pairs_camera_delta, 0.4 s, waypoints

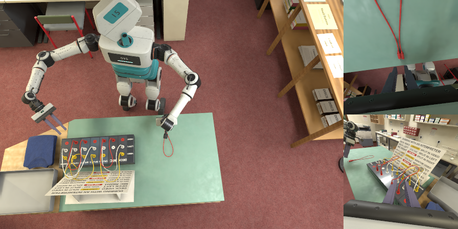R -658 97 1353, 62 75 25, -69 66 -29, 26. L -40 22 1544, -6 -14 99, -100 6 -5, 25. Base. Camera 1507, 2 -37 -93

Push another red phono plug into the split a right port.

R: position x=+0 y=+0 z=+0 rotation rx=+0.0 ry=-0.1 rz=+0.1 | L: position x=+0 y=-1 z=+46 rotation rx=-0.1 ry=-0.1 rz=+0.1 grip=-2 | base forward=+0 left=+0 turn_left=+0.0
